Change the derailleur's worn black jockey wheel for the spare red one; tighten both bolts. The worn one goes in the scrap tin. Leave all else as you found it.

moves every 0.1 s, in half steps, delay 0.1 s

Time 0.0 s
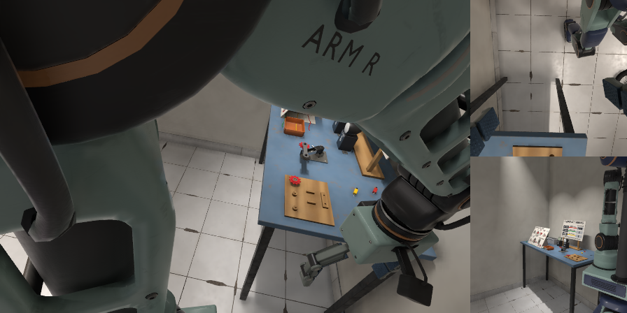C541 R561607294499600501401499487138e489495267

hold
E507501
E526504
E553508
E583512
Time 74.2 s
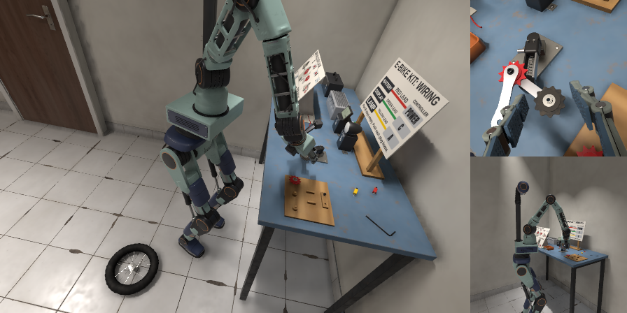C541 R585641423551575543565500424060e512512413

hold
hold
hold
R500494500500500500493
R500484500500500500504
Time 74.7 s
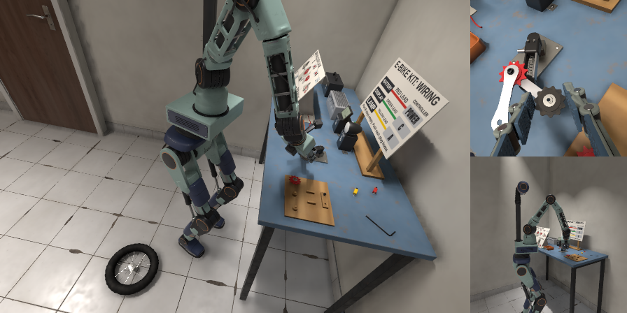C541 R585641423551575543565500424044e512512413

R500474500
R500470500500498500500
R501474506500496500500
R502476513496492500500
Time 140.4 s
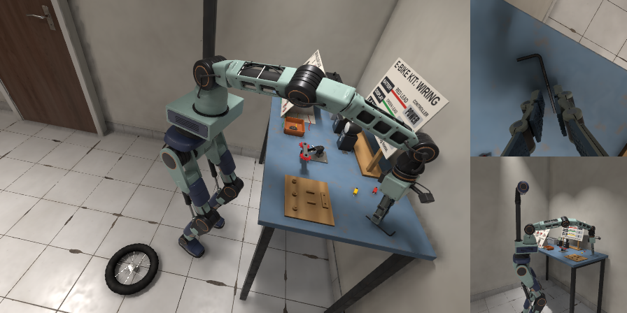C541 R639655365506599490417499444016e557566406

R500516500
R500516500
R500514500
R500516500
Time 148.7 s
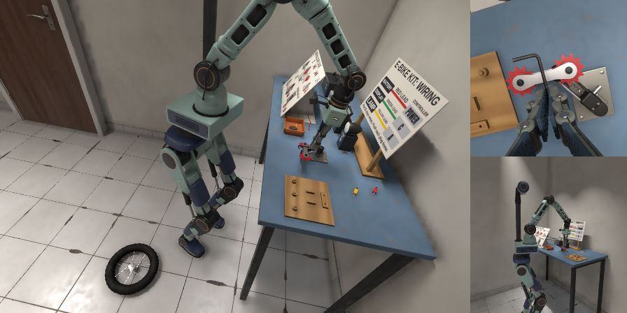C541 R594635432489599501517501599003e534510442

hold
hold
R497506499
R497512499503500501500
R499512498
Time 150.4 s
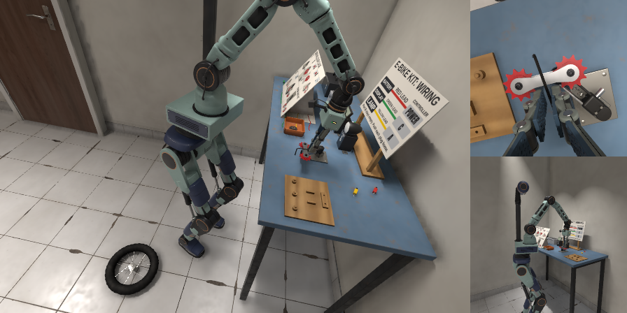C541 R593638432489599502517500599010e536511441

R496500502498500487500
R496502500497500486500
R498500501497500486500
R500502500
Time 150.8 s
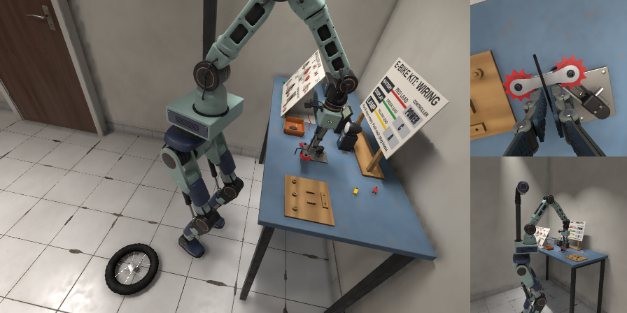C541 R593639432496600501517500599010e532509442

R500502500
R500506500
hold
R500502500
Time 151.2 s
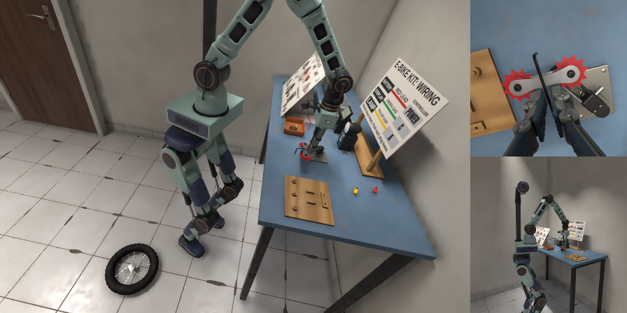C541 R592639432500600500517500599010e531508442

hold
hold
R500500500500500500490
hold
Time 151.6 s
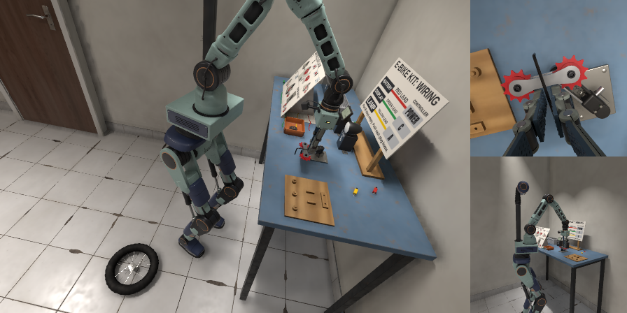C541 R592639432499600500517500599010e531508442

hold
hold
hold
hold
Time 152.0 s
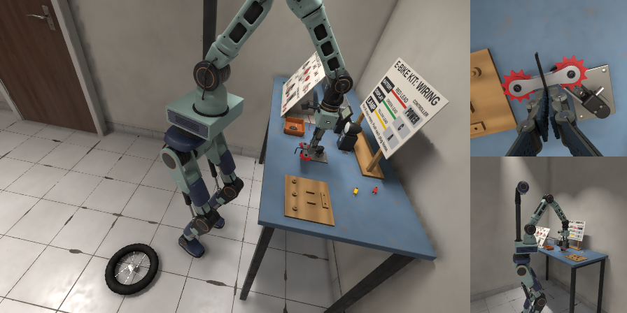C541 R592639432499600500517500599003e531508442

hold
hold
R500486500
R500470500
R500458500
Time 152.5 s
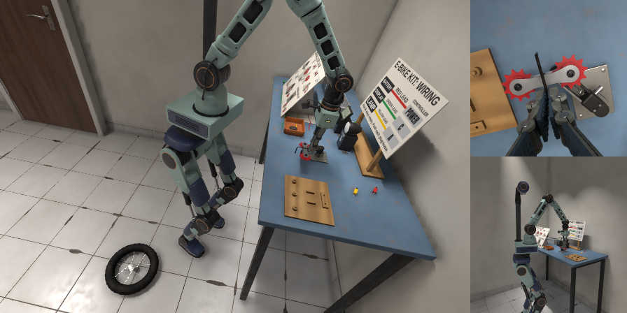C541 R593637432500600500517500599003e530508442

R500454500500498500500
R502460504500486500500
R506470508500470500500
R509484513501450502500
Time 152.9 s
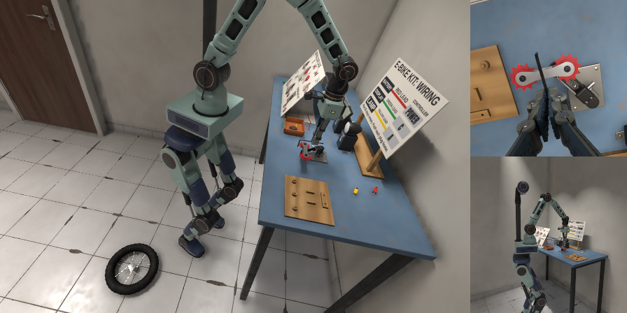C541 R593629433500600500509500600003e525504444

R510494515503434501500
R510500515506422499500
R505502515508418498500
R502502513509428496500
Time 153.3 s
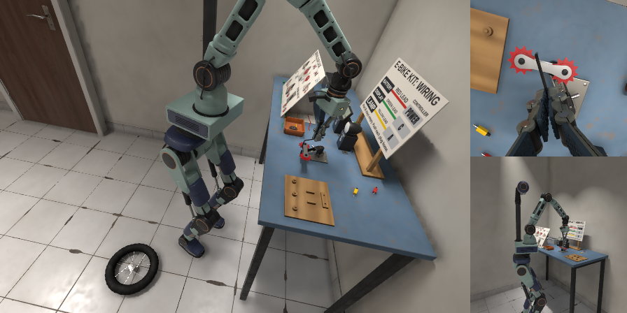C541 R595627436500600503458497591003e525505442

R499502507509440496500
R499500503509454496500
R499500503507470496500
R499500503504484498500
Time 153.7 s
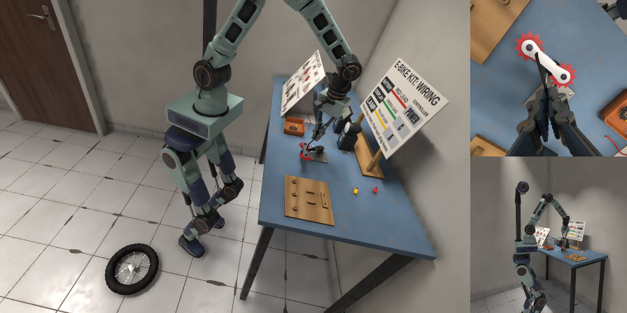C541 R595627438501600510425494566003e524506437

hold
hold
hold
R498498492505500497500
R497496486512502492500
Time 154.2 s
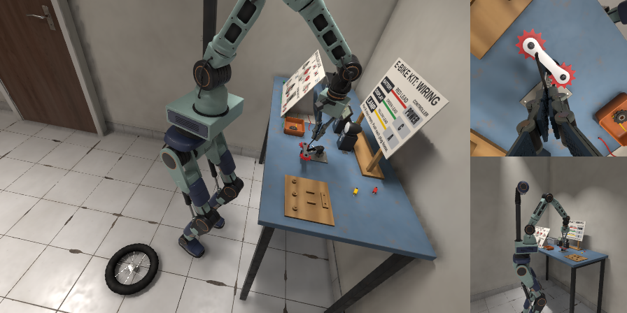C541 R595627438501599511422494563003e524506436

R495494480516502487500
R493494481515500486500
R496498487511500490500
R499504494
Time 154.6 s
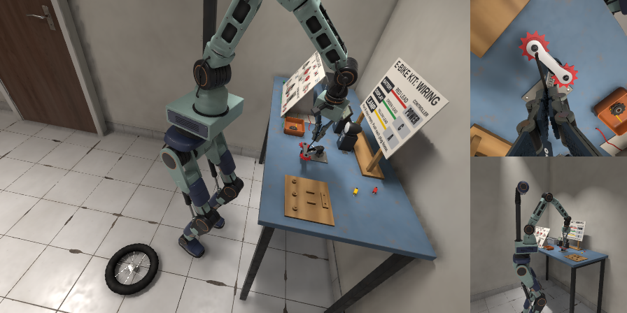C541 R594626434509598520422494562003e519505432

R499508498501500502500
R499508498
R499506498
R500508500
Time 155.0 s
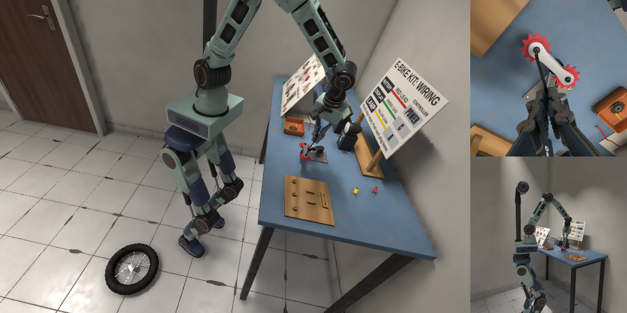C541 R594627433510597522422494562003e519506430

R497508499
R496506497
R496506496
R496506497500500500500
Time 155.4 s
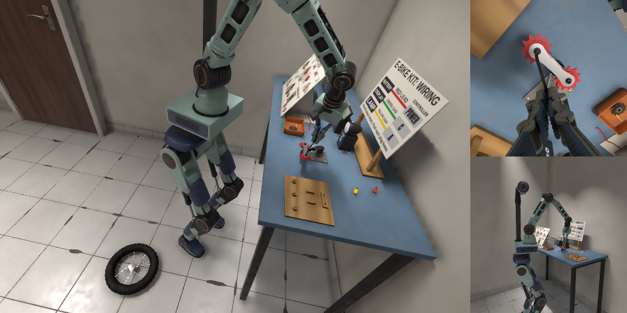C541 R593628433510597522422494562003e519506430

R501510502490500507500
R504516507481500516500
R506520508477500521500
R506520508479500517500
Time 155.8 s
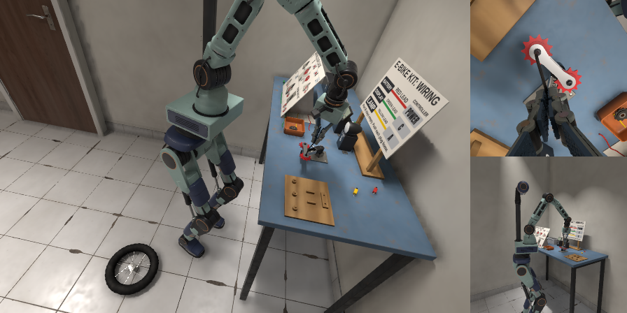C541 R594629434504599515422494562003e523506433

R504512503488502508500
R500506500496500502500
hold
hold
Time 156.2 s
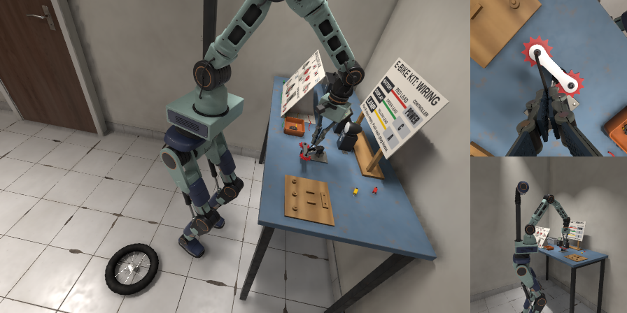C541 R595632435496600505423494563003e529508436

R506504490500520500500
R514504484500540500500
R516504479500552500500
R516502474499558498500
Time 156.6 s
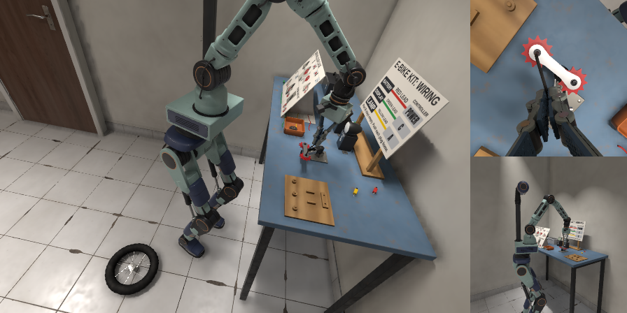C541 R596632434496600505432493573003e530509436

R513502469498564496500
R511502463499570498500
R507504461499574498500
R503504456497580499500
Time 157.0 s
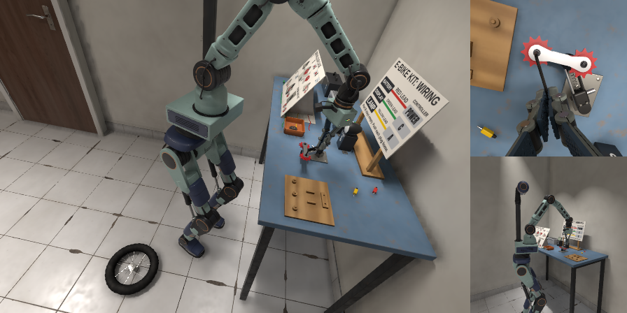C541 R600632428499600507473493596003e531509437

R495504453497584499500
R488504453497586499500
R479504453496590502500
R471504456496594502500
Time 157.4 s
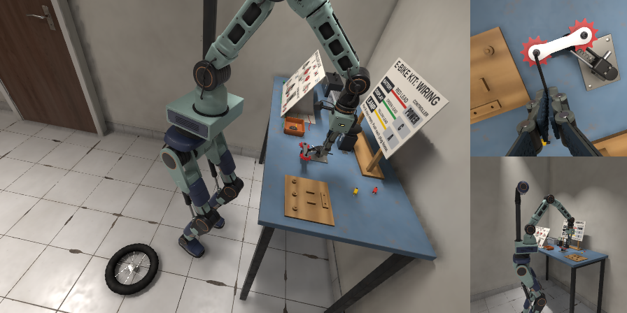C541 R599631419504600506532493595003e530509438

R462504461496596502500
R456504466499596503500
R449504474499596503500
R446504482500594504500
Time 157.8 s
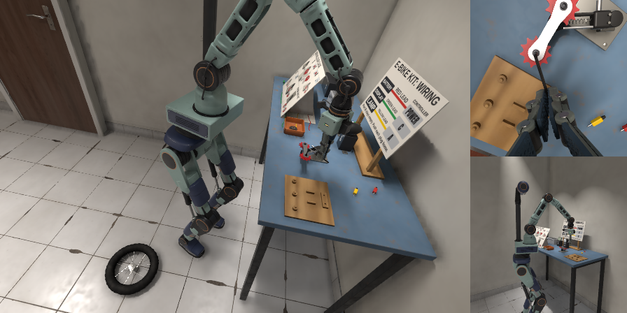C541 R593631412507600502584493554003e528506441

R445504492500594504500
R444504499500592504500
R445504510503590505500
R448504517503586505500
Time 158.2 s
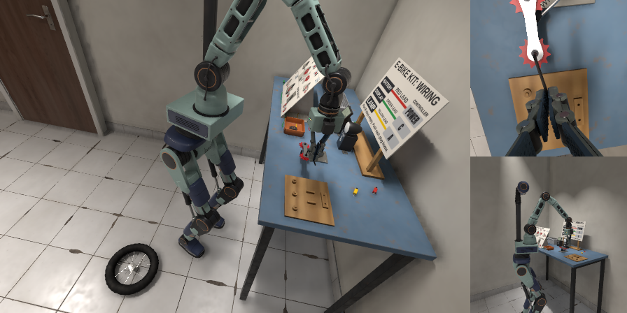C541 R584631410507600496599492491003e524503447

R452504524502580504500
R454504529504578503500
R459504534504572504500
R465504538506566504500
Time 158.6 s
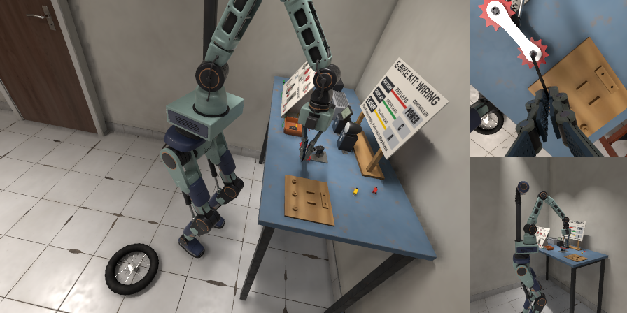C541 R577631412505600492578491438004e520501453

R469504540506560504500
R475504539506550504500
R480504532506534504500
hold
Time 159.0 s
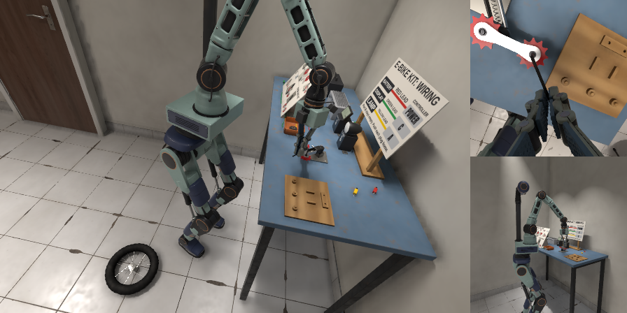C541 R573631416502600491548492413005e519500457

hold
hold
R493504513504490504500
R496504502504474504500
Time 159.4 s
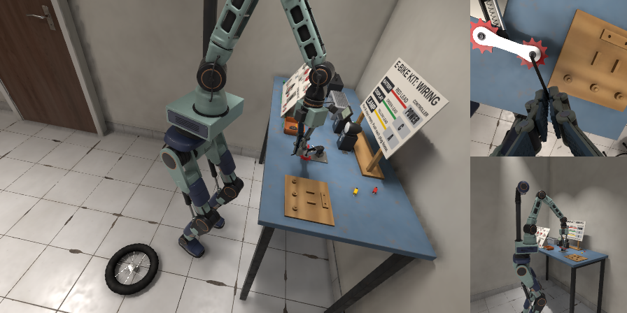C541 R573631417502600492544492410005e519500457

R502504495504470503500
R506502490503470501500
R507502492501478502500
R503500496
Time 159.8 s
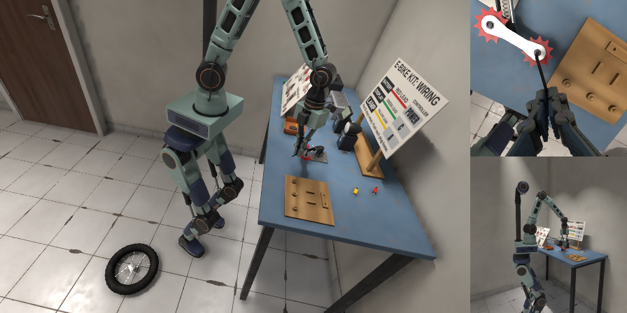C541 R574632415502600495562494422003e520501454

R502496499
R500492500
R503488501
R503486501
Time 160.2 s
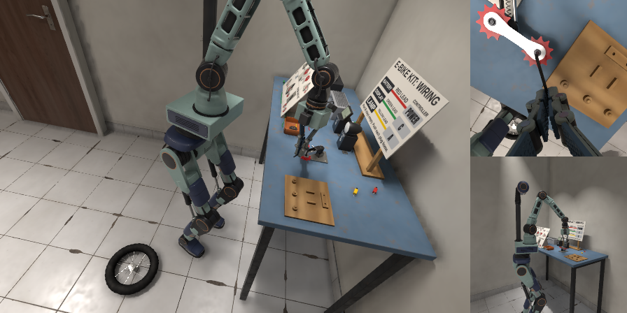C541 R574631415501600494565495424003e520501454

R500490500
hold
R500500500
hold
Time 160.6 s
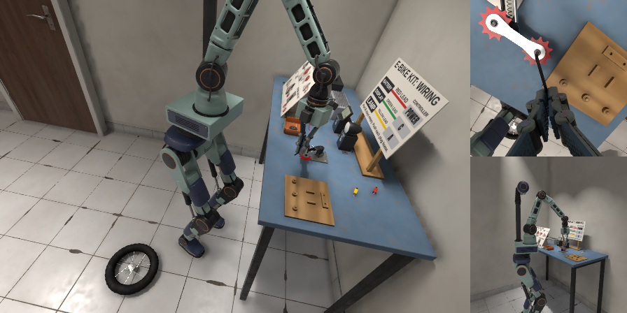C541 R574629415501600494564495424003e518500455

R502500499500498500500
R505494497500488500500
R510488497501474502500
R518492496502456504500
R523498493504440504500
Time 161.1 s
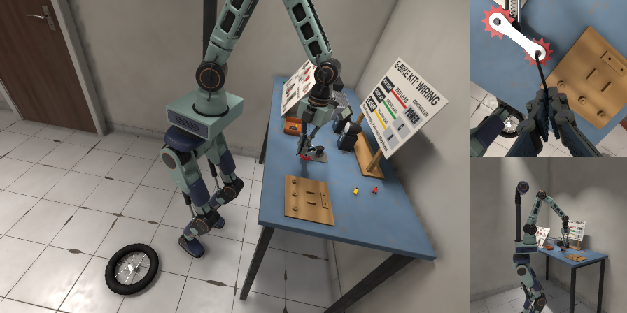C541 R576627415502600495572495430003e518500454

R532502493505422506500
R538500496504408504500
R543500505504398503500
R543500514504394503500
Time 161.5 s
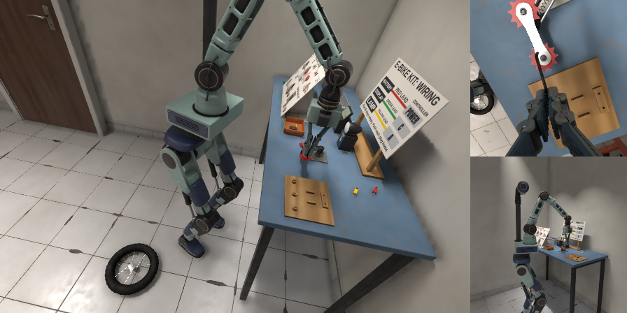C541 R582627413500600498598500479003e523503450

R540500527503396501500
R538502537502396499500
R533500544500394500500
R525500550500394500500
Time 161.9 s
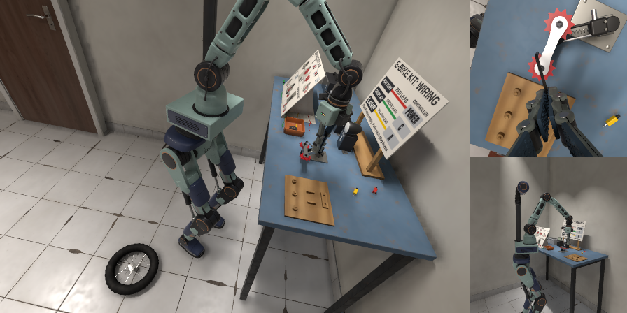C541 R591627419499600500583500556003e527505447

R517500556500394500500
R508500561501394502500
R498500564501392502500
R489500563503394501500
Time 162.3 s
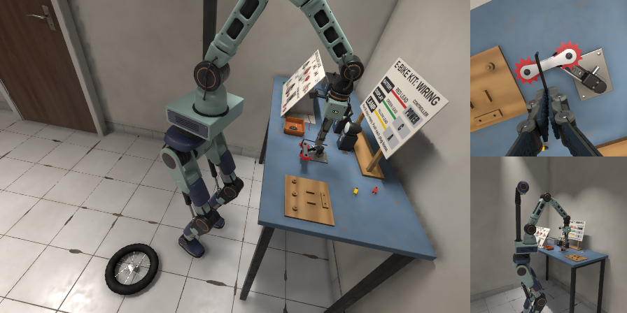C541 R595627431499600499517501599003e527505447

R478498560504396500500
R471498555505394502500
R465500546508400503500
R462502537510406502500
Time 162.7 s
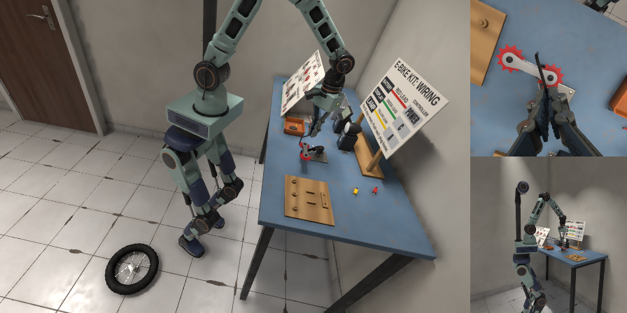C541 R591627444499600501441499580003e523503447

R464502527510420502500
R470500520510436502500
R477500516509452500500
R485500510506468499500
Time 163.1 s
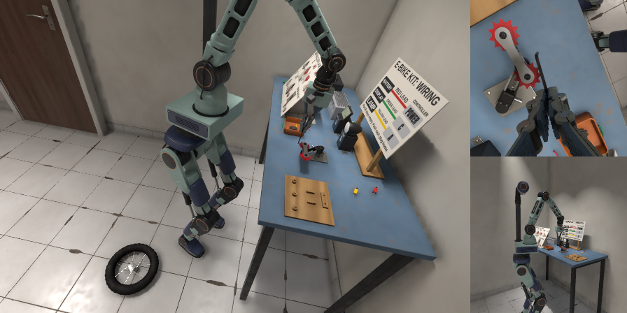C541 R583627450496600507405494531003e519501446

R491500504503482501500
hold
hold
R509498500507500496500
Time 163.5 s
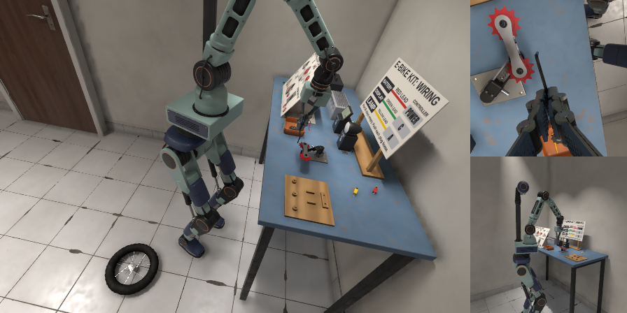C541 R581627452495599509401494516003e517501445

R517496503513500491500
R524496504516502492500
R529496508518502496500
R530496510516500496500
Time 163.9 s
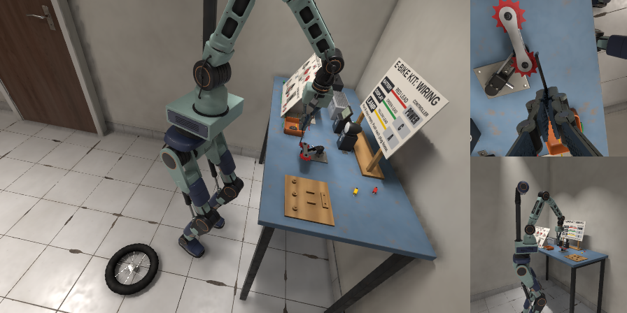C541 R584627452499599517401497516003e517502443

R526498507513500498500
R519502506508500498500
R512506505
R506506504
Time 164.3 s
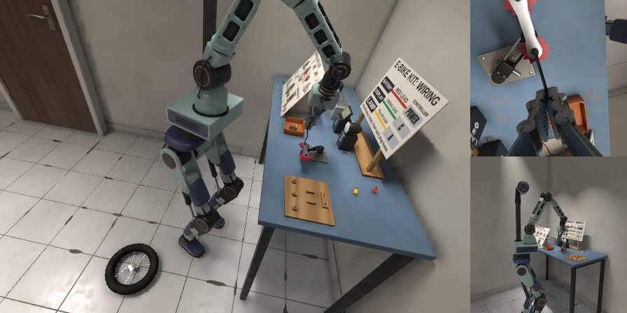C541 R590626454501596526401496515003e521504438

R501508502
R500508500
R499506498
R498508496500500500500
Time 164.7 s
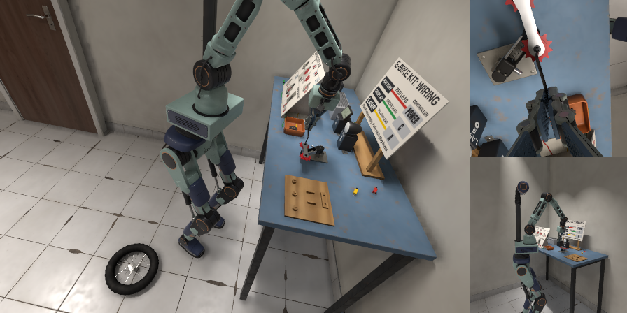C541 R591627455501597526401497515003e522505438

R497508495
R498506492
R499506494498500501500
R501510502487500502500
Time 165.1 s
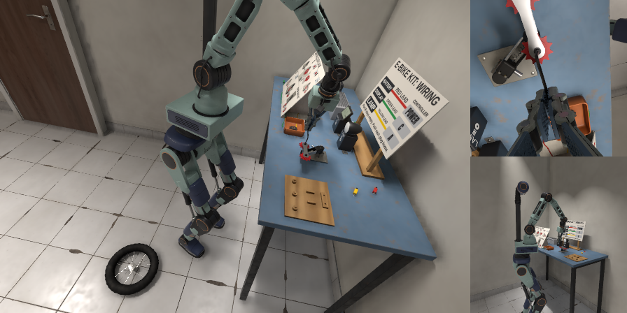C541 R590628454501597526401497515003e522505437

R501516506477500503500
R501520511473500504500
R503520510473500504500
hold
